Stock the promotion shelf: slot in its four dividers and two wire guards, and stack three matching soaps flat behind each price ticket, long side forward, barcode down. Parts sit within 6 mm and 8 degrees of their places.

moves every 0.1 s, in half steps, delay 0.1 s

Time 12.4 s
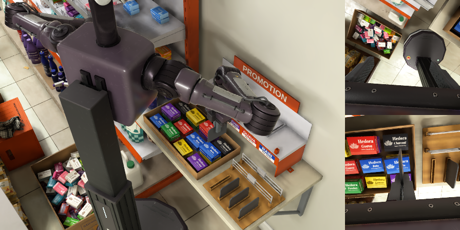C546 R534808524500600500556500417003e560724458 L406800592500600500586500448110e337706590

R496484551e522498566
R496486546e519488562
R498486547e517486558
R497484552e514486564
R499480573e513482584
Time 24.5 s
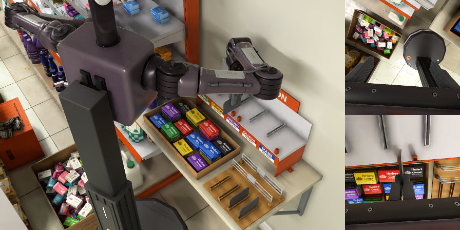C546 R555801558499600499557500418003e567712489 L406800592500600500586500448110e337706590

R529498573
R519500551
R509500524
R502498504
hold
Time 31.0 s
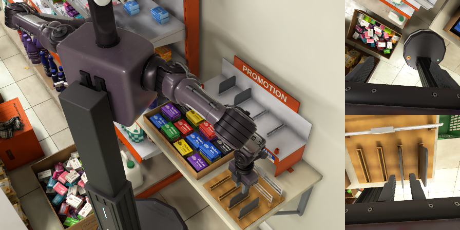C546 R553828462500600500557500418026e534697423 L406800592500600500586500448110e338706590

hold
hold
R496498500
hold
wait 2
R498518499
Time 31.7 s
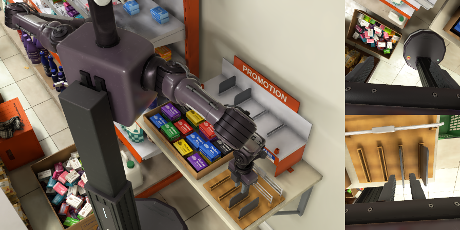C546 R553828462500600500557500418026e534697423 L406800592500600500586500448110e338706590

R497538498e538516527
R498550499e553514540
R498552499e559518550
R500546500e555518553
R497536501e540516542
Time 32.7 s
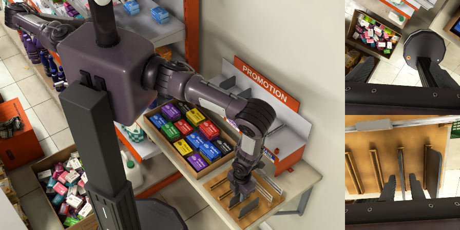C546 R552843462500600500557500418026e550702437 L406800591500600500586500448110e337706590

hold
hold
hold
hold
hold
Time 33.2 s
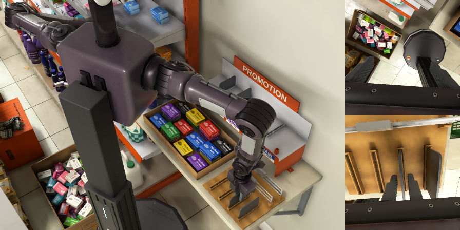C546 R553843462500600500557500418005e550702437 L406800592500600500586500448110e338706590

R497496498
R497478498
R498458499e478468478
R498434499e466454471
R497416501e451444462
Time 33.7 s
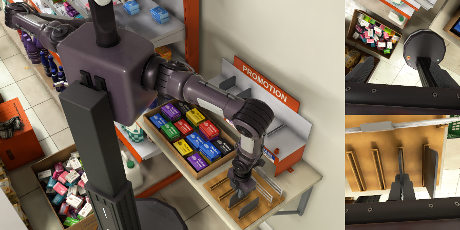C546 R553837462500600500557500418003e545696432 L407800591500600500586500448110e338706590

R500408516e443454459
R502410536e454466471
R507430564
R509450587
R512462598
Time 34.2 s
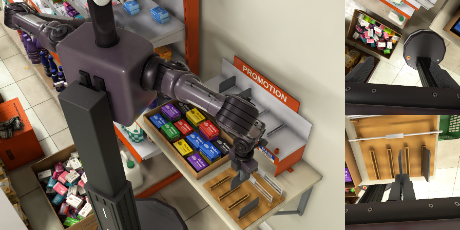C546 R554815473500600500557500418003e538690427 L406800591500600500586500448110e338706590

R511466599
R511466599
R511466597
R512466598
R514470599
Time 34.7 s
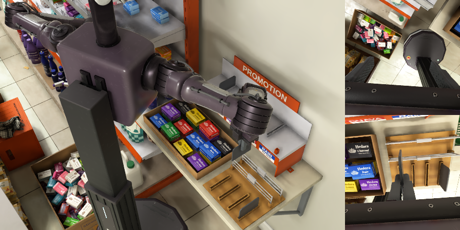C546 R557805500500600500557500418003e551700438 L406800592500600500586500448110e338706590

R521476598
R528482598
R535490595
R542496594e535530590
R546498592
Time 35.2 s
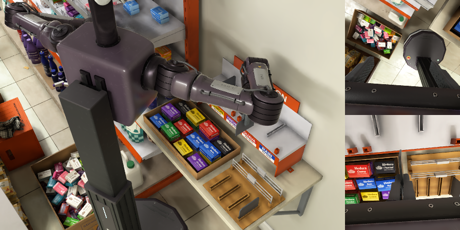C546 R565801528499600500557500418003e563711461 L406800592500600500586500448110e337706590

R545498589
R533500570
R524498551
R512498523
R502498504
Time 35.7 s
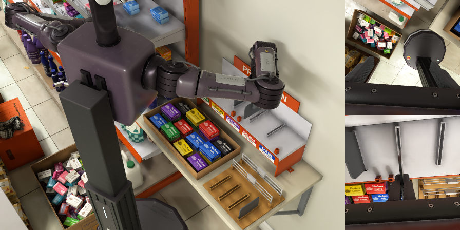C546 R575801548500600500557500418003e566715477 L406800592500600500586500448110e337706590

R499498497
hold
hold
hold
hold
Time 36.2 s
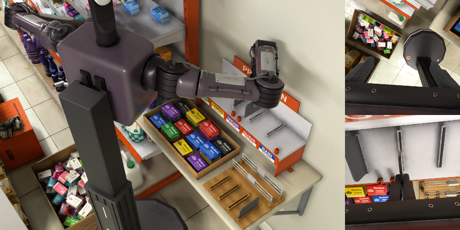C546 R576801548500600500557500418003e566715477 L406800591500600500586500448110e337706590

R499500497
hold
R499498497
hold
hold
R515506511
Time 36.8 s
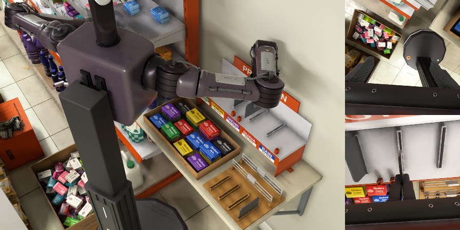C546 R576801548500600500557500418003e566715477 L406800591500600500586500448110e337706590

R529512522
R529520522
R523522516
R512522507
R502520501
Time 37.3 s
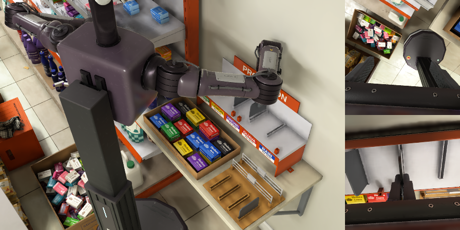C546 R583806553500600500557500418003e566717484 L406800592500600500586500448110e337706590

R498520496
R498522499
R498526499
R497530498e498508511
R496530495e500502504
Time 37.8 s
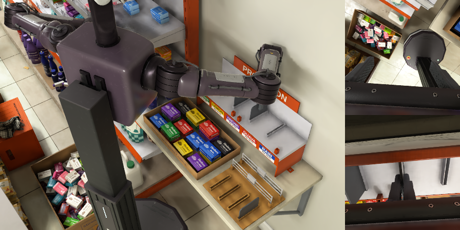C546 R583811553500600500557500418004e566719486 L406800591500600500586500448110e337706590

Re499504502
hold
R491518492500500500500
hold
hold
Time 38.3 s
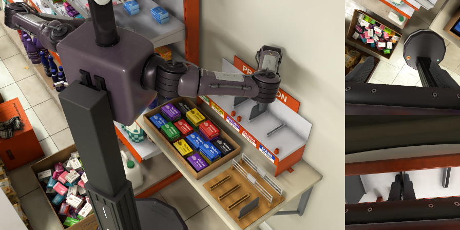C546 R584812554501600500557500418003e566718486 L406800592500600500586500448110e337706590

R491522492
R491526492
hold
hold
R491526492
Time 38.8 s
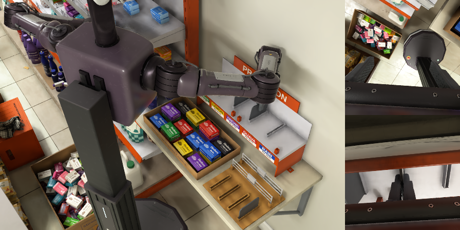C546 R584812554502600501557500417003e566719486 L406800591500600500586500448110e337706590

hold
R491524492
R492508493
R494490494
R494476494503500499500
R497464498507500492500
R498470499512500484500
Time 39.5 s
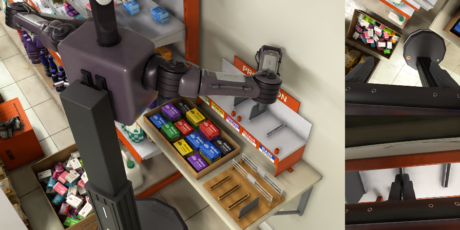C546 R583810553503600502557500418003e566717482 L407800592500600500586500448110e337706589

R500482500514500480500
R498494499510500487500
R500500500
hold
hold
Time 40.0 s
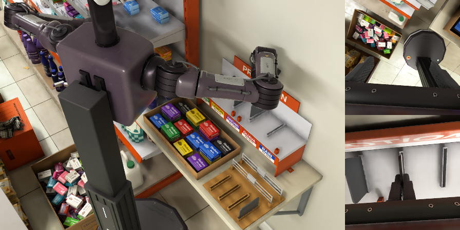C546 R584806554513599510557500418003e566716477 L406800591500600500586500448110e337706590

R498508496
R498518496499500497500
R498522496
R498522499
R498524499
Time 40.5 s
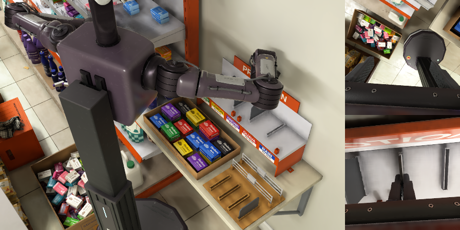C546 R584811553514599509557499418003e566718478 L406800591500600500586500448110e337706590

R498524499
R499518497
hold
hold
R499510497500500500523
hold
